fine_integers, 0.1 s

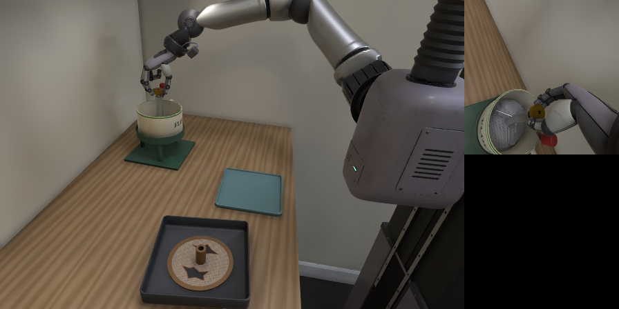R 586 -306 1066, -2 -1 -100, 96 28 -2, 23, tips 12 21 104, 21 56 105, 6 58 105, -8 34 51. Base. Camera 329 474 1359, 4 -85 -52, -99 -9 7
58649,-30626,106590,-18848,-25060,302,2274,1196,2144,10439,2070,5568,10527,576,5787,10547,-834,3387,5080,0,0,0

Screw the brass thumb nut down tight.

58574,-30786,106607,-25667,-18173,83,774,1496,3444,10139,1938,4853,10341,513,5128,10350,-834,3387,4880,-3,-6,-3
